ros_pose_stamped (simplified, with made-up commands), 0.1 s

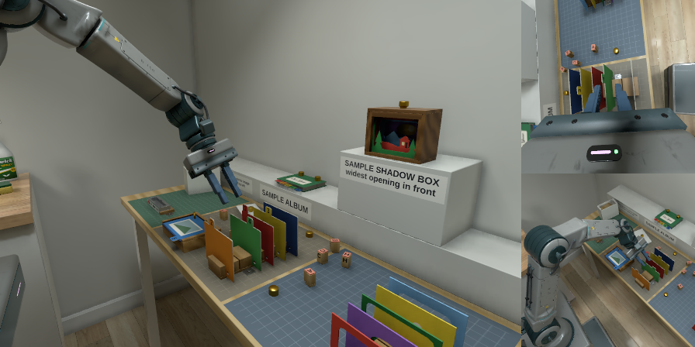R 601 6 176, 26 -47 -84, -96 -8 -25, 25. Base. Camera 317 -604 408, 49 83 -26, 86 -52 -2
pose: {position: {x: 0.6006, y: 0.0064, z: 0.1758}, orientation: {x: 0.683, y: -0.675, z: 0.268, w: 0.080}}
gripper: {position: 0.0255}
base: {forward: 0.0000, left: 0.0000, turn_left: 0.000}

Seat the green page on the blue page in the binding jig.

pose: {position: {x: 0.6218, y: -0.0136, z: 0.1633}, orientation: {x: 0.706, y: -0.660, z: 0.216, w: 0.141}}
base: {forward: 0.0003, left: 0.0000, turn_left: -0.001}
